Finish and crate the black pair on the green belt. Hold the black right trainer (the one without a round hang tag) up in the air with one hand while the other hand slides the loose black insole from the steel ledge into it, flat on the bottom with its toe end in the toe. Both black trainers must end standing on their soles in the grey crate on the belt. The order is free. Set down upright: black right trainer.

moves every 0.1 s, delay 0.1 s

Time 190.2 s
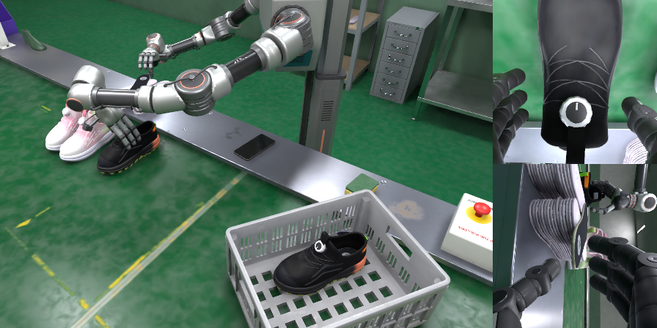C540 R390692640499514401500401486028t500476645i523522647m500522647r477522647e471673715 L394691517518596520424500565097t500558645i523443647m500443647r477443646e465633487

R500501480496501500500 L500520500
R499501482497501500500t500502500i500497500m500497500r500497500 L500516500t500494500i500503500m500502500r500503500
R500500487498500500500t500504500i500495500m500495500r500495500 L500510500t500492500i500505500m500505500r500506500
R500500492 L500506500t500493500i500505500
Rt500504500i500495500m500495500r500495500 Lt500498500i500505500m500505500r500506500
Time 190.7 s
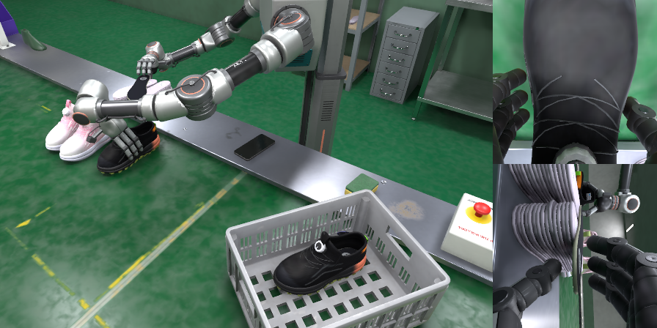C540 R390692631499507400500400493023t500478645i523519647m500519647r477519647e470675709 L394700517517597520424500565089t500553645i523447647m500446647r477447646e465636489

R500500499t500504500i500495500m500495500r500495500 Lt500504500i500505500m500505500r500506500
Rt500504500i500495500m500495500r500495500 Li500505500m500505500r500506500
R500500500t500504500i500495500m500495500r500495500 Li500505500m500505500r500506500
Rt500504500i500495500m500495500r500495500 Li500501500m500505500r500506500
Rt500504500i500495500m500495500r500495500 Li500499500m500505500r500505500
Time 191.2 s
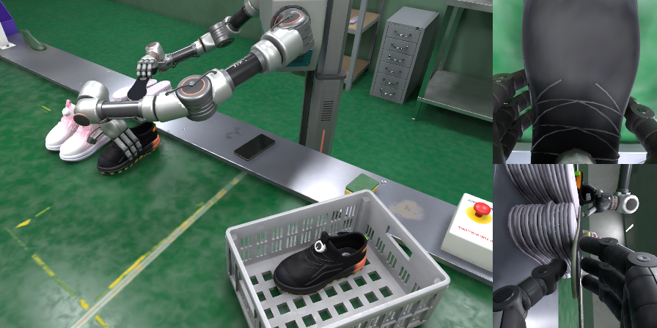C540 R390692630499507400500400493011t500484645i523512647m500512647r477512647e470675709 L394701517517597520424500565085t500556645i523451646m500453647r477455646e466636488

Rt500504500i500495500m500495500r500495500 Li500499500m500505500r500501500
Rt500504500i500499500m500495500r500495500 Lt500491500i500503500m500502500r500503500
Rt500504501m500495500r500495500 Lt500479500i500510500m500508500r500509500
Rt500504499i500496499m500497499r500498499 Lt500469497i500515499m500514499r500514499
Rt500513494i500490496m500492496r500494497 Lt500469496i500516499m500516498r500516498
